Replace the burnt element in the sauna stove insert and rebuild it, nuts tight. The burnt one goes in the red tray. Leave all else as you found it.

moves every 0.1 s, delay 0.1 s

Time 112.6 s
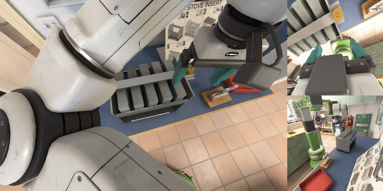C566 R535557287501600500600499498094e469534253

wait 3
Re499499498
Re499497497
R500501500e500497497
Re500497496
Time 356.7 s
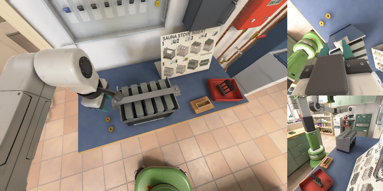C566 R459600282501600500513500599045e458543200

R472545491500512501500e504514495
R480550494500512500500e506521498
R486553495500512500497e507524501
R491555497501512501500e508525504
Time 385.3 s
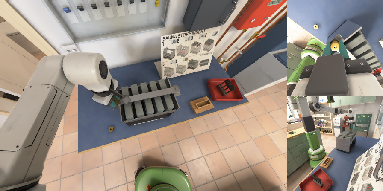C566 R467606288500600501544499590027e458543206

R500500500498559500500
R500500500499560500500e498489503
R500500500499560501500
R500500500499559501500
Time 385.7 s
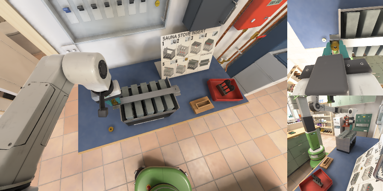C566 R467606288500600500597499523027e457540207

R500500500499559501500e499492503
R500500500499560501500
R500500500499560500500e499492503
R500500500500559500500
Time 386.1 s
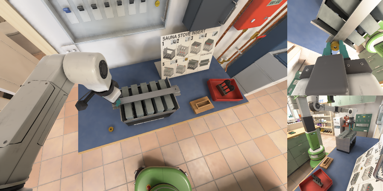C566 R467606288500600500579500439027e457537207

R500500500500559500500e499492501
R500500500499559500500
R500500500499559500500
R500500500499559500500e500495503
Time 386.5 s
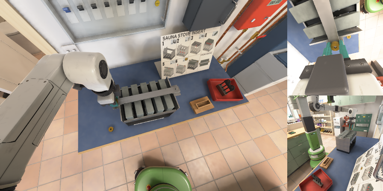C566 R467606288500600500504500400027e456534208

R500500500499559500500
R500500500499558500500e499492501
R500500500499550500500
R500500500499539500510
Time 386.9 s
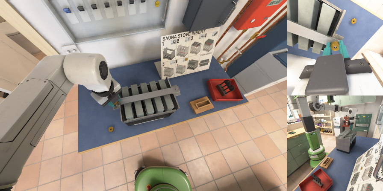C566 R467606288500600501427500432027e456532208

R500500500499526500500
R500500500499516500500
R500500500499508500500
hold
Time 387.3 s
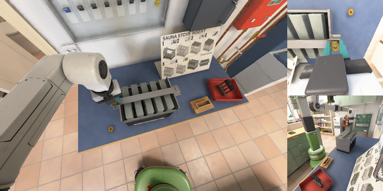C566 R467606288500600500408500461027e456531208

hold
hold
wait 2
R500499500500484500500e500498501
R500499500500467500500
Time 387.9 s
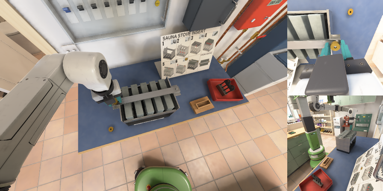C566 R467606288500600500408500462037e456531209

R501500499500453500500
R501500499500445501500e500503498
R500499500500442501500
R500499500501441501500e500502498
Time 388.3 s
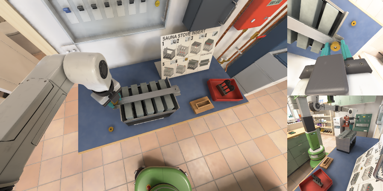C566 R467606288500600500449500414037e456532208

R500500500501441500500
R500500500500441500500
R500500500500441500500e501506501
R500500500500441500500
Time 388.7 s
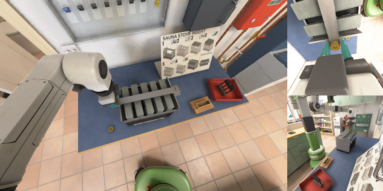C566 R467606288500600500534500406037e456534208

R500500500500441501500e500503499
R500500500500440501500
R501499500500441500500
R500499500501441500500e501505499
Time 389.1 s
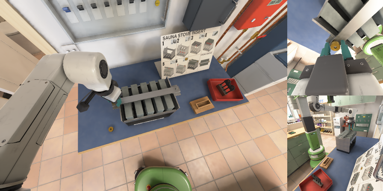C566 R467606288500600500594500466037e457536208

R500500500500441500500
R500500499500441500500
R500500500500441500500e501508498
R500499500500441501500
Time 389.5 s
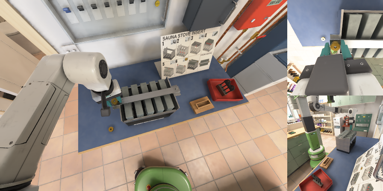C566 R467606288500600500586500551037e457540207

R500500500500441501500
R501500500501440500500e502509498
R500500500501440500500
R500499500500441500500
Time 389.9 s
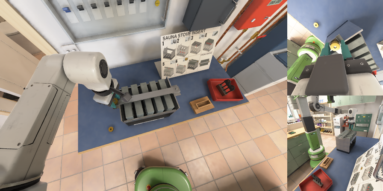C566 R467606288500600500515500599037e458544207

R501500500500441500500e503512500
R500500500500443501500
R500500500500451501500e502508499
R500500500501461500473
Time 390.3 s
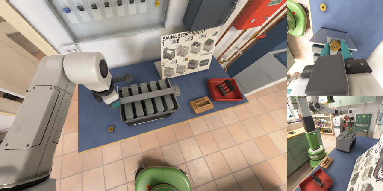C566 R467606288500600500434500575037e459549207

R500499499501473500500
R500499499500484500500
R500500500500493500500
hold
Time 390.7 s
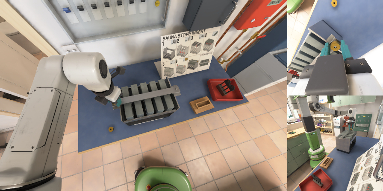C566 R467606288500600500408500540034e460552206

hold
hold
hold
R500500500500516500500e498494500
R500500500500533500500
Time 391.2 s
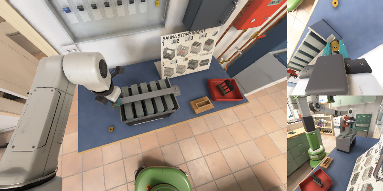C566 R467606288500600500408500538027e460552206

R500500500500546500500
R500500500499554500500e497488502
R500500500499558500500
R500500500499559500500e497487502
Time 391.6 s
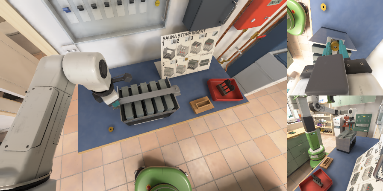C566 R467606288500600500448500586027e459548206

R500500500499559500500
R501500500499559500500e497487502
R501500500499559500500
R500500500499559500500
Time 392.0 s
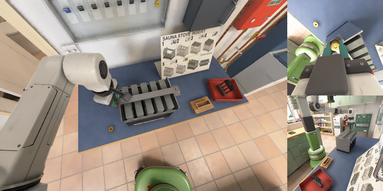C566 R467606288500600501533499594027e458543206

R500500499499558500500e498489501
R500500499499558500500
R500500499499559501500
R500500499499559501500e499492504
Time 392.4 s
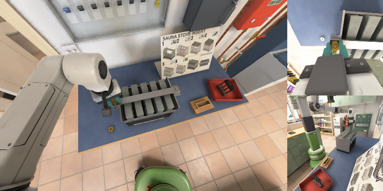C566 R467606288500600501593499536027e457539207

R500500499499559501500
R500500499499559501500e499492503
R500500499499559501500
R500500499499559501500e499491503
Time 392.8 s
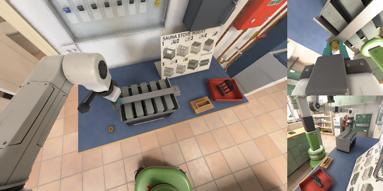C566 R467606288501600501587500451027e457536207

R500500500499559501500
R500500500499557501500
R500500500500549500500e499493500
R500500500500539500500
